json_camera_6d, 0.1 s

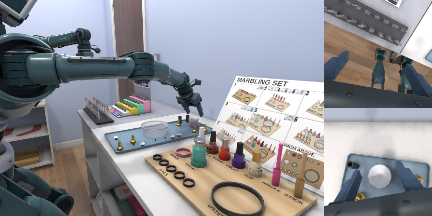R 164 23 997, 39 70 60, 74 15 -66, 68. L -409 -180 1081, 2 97 23, 67 16 -72, 110. Base. Camera 335, -1 -97 -23
{"right": {"position": [0.164, 0.023, 0.997], "rotation": [0.552, -0.697, 0.457, 0.738, 0.154, -0.657], "gripper": 0.068}, "left": {"position": [-0.409, -0.180, 1.081], "rotation": [0.741, -0.168, 0.650, 0.672, 0.164, -0.723], "gripper": 0.110}, "base": [0.000, 0.000, 0.000]}

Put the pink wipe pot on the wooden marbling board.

{"right": {"position": [0.163, 0.032, 0.999], "rotation": [0.553, -0.698, 0.455, 0.737, 0.154, -0.658], "gripper": 0.068}, "left": {"position": [-0.409, -0.180, 1.081], "rotation": [0.741, -0.168, 0.651, 0.672, 0.164, -0.722], "gripper": 0.110}, "base": [0.000, 0.000, 0.000]}
